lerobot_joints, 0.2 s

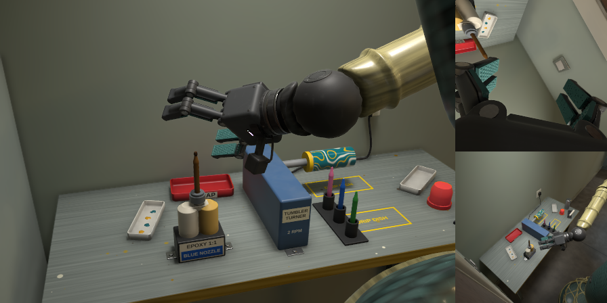R joints 148 39 62 140 47 45 149, 588 41 341, 79 52 -33, -15 69 71, 112. Torso joints 491. Camera -46 263 613, 83 -37 -43, -41 -91 -1
{"j1.pos": 147.5, "j2.pos": 39.3, "j3.pos": 62.2, "j4.pos": 139.5, "j5.pos": 46.6, "j6.pos": 45.4, "j7.pos": 149.2, "grip.pos": 100, "t1.pos": 491.1}

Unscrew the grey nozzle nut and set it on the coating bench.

{"j1.pos": 148.4, "j2.pos": 37.7, "j3.pos": 62.8, "j4.pos": 139.3, "j5.pos": 61.3, "j6.pos": 52.2, "j7.pos": 152.2, "grip.pos": 100, "t1.pos": 490.6}
